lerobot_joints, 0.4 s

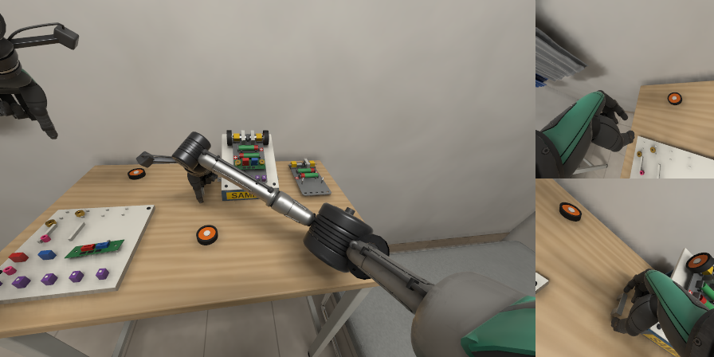R joints 71 9 -53 73 20 -86 53, 659 -17 877, 1 0 -100, 99 -14 1, 36, tips 15 12 124, 15 82 125, 6 43 74, -10 40 66, -22 39 59. L joints 107 32 -71 62 54 -90 51, 699 266 1082, 0 0 -100, -88 -47 0, 12, tips 15 -28 124, 15 -66 125, 6 -44 74, -10 -40 66, -21 -39 59. Torso joints 201. Base. Head -20 26. Camera 165 -32 1265, 75 -31 -58, -34 -94 6
{"right_j1.pos": 70.9, "right_j2.pos": 8.6, "right_j3.pos": -53.1, "right_j4.pos": 73.4, "right_j5.pos": 20.4, "right_j6.pos": -85.8, "right_j7.pos": 53.3, "right_grip.pos": 37, "right_thumb_x.pos": 15.2, "right_thumb_y.pos": 11.7, "right_thumb_z.pos": 124.3, "right_index_x.pos": 15.0, "right_index_y.pos": 81.8, "right_index_z.pos": 125.3, "right_middle_x.pos": 6.3, "right_middle_y.pos": 43.5, "right_middle_z.pos": 73.8, "right_ring_x.pos": -10.2, "right_ring_y.pos": 40.1, "right_ring_z.pos": 65.7, "right_little_x.pos": -21.6, "right_little_y.pos": 39.5, "right_little_z.pos": 59.5, "left_j1.pos": 106.7, "left_j2.pos": 32.4, "left_j3.pos": -70.8, "left_j4.pos": 62.0, "left_j5.pos": 53.8, "left_j6.pos": -90.2, "left_j7.pos": 50.9, "left_grip.pos": 13, "left_thumb_x.pos": 14.7, "left_thumb_y.pos": -27.8, "left_thumb_z.pos": 124.2, "left_index_x.pos": 14.8, "left_index_y.pos": -66.2, "left_index_z.pos": 125.4, "left_middle_x.pos": 6.5, "left_middle_y.pos": -43.6, "left_middle_z.pos": 73.7, "left_ring_x.pos": -9.6, "left_ring_y.pos": -40.1, "left_ring_z.pos": 65.7, "left_little_x.pos": -21.4, "left_little_y.pos": -39.5, "left_little_z.pos": 59.1, "t1.pos": 201.3, "forward.pos": 0.0, "left.pos": 0.0, "turn_left.pos": 0.0, "pan.pos": -20.4, "tilt.pos": 25.9}

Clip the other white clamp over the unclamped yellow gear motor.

{"right_j1.pos": 70.9, "right_j2.pos": 8.6, "right_j3.pos": -53.1, "right_j4.pos": 73.5, "right_j5.pos": 20.4, "right_j6.pos": -85.9, "right_j7.pos": 53.3, "right_grip.pos": 28, "right_thumb_x.pos": 15.2, "right_thumb_y.pos": 17.9, "right_thumb_z.pos": 124.4, "right_index_x.pos": 15.0, "right_index_y.pos": 74.3, "right_index_z.pos": 125.3, "right_middle_x.pos": 6.3, "right_middle_y.pos": 43.5, "right_middle_z.pos": 73.9, "right_ring_x.pos": -10.2, "right_ring_y.pos": 40.1, "right_ring_z.pos": 65.8, "right_little_x.pos": -21.4, "right_little_y.pos": 39.5, "right_little_z.pos": 59.4, "left_j1.pos": 106.7, "left_j2.pos": 32.4, "left_j3.pos": -70.8, "left_j4.pos": 61.9, "left_j5.pos": 53.8, "left_j6.pos": -90.2, "left_j7.pos": 50.9, "left_grip.pos": 13, "left_thumb_x.pos": 14.8, "left_thumb_y.pos": -27.6, "left_thumb_z.pos": 124.2, "left_index_x.pos": 15.4, "left_index_y.pos": -66.2, "left_index_z.pos": 125.3, "left_middle_x.pos": 6.3, "left_middle_y.pos": -43.8, "left_middle_z.pos": 73.5, "left_ring_x.pos": -9.7, "left_ring_y.pos": -40.3, "left_ring_z.pos": 65.3, "left_little_x.pos": -20.7, "left_little_y.pos": -39.5, "left_little_z.pos": 59.3, "t1.pos": 201.3, "forward.pos": -0.2, "left.pos": -0.2, "turn_left.pos": 0.0, "pan.pos": -20.4, "tilt.pos": 26.0}
